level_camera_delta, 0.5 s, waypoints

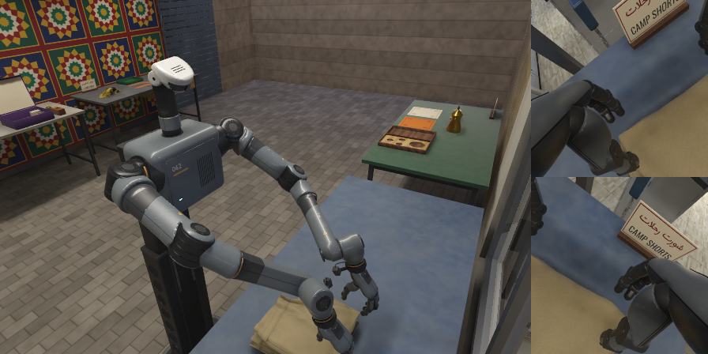R 148 933 624, -22 95 23, 79 31 -53, 58, tips 17 9 124, 27 84 125, 6 84 125, -16 84 121. L 251 937 778, -28 95 13, -80 -31 52, 58, tips 17 -10 124, 27 -83 125, 6 -84 124, -16 -84 121. Base. Camera 1071, -2 49 87, 100 5 0

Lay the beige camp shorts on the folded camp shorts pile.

R355374542500498504501t500500500i500500500m500501500r500500500 L394374602503501503501t500501500i500500500m500500500r500501500 B500500500
